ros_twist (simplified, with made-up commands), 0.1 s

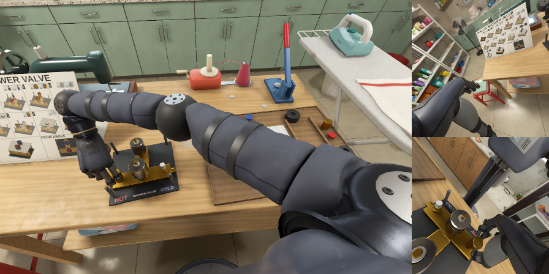R 508 58 81, -1 0 -100, -100 5 1, 32, tips 15 23 124, 24 70 125, 6 71 125, -10 40 66, -22 39 60. L 291 465 314, 0 0 -100, -98 -18 0, 96, tips 15 12 123, 21 -106 124, 4 -106 125, -13 -107 122, -28 -104 102. Base. Head -30 50. Camera 117 -39 594, 56 -32 -77, -50 -87 0

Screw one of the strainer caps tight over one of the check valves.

right_twist: {linear: {x: -0.001, y: 0.001, z: -0.010}, angular: {x: 0.01, y: 0.01, z: -0.17}}
right_gripper: {position: 0.026}
right_thumb: {thumb_x: 0.000, thumb_y: 0.019, thumb_z: 0.000}
right_index: {index_x: 0.000, index_y: -0.025, index_z: 0.000}
right_middle: {middle_x: 0.000, middle_y: -0.026, middle_z: 0.000}
right_ring: {ring_x: 0.000, ring_y: 0.000, ring_z: 0.000}
right_little: {little_x: 0.000, little_y: 0.000, little_z: 0.000}
left_twist: {linear: {x: 0.000, y: 0.000, z: 0.000}, angular: {x: 0.00, y: 0.00, z: 0.00}}
left_gripper: {position: 0.096}
left_thumb: {thumb_x: 0.000, thumb_y: 0.000, thumb_z: 0.000}
left_index: {index_x: 0.000, index_y: 0.000, index_z: 0.000}
left_middle: {middle_x: 0.000, middle_y: 0.000, middle_z: 0.000}
left_ring: {ring_x: 0.000, ring_y: 0.000, ring_z: 0.000}
left_little: {little_x: 0.000, little_y: 0.000, little_z: 0.000}
cmd_vel: {linear: {x: 0.000, y: 0.000}, angular: {z: 0.00}}
head: {pan: 0.00, tilt: 0.00}
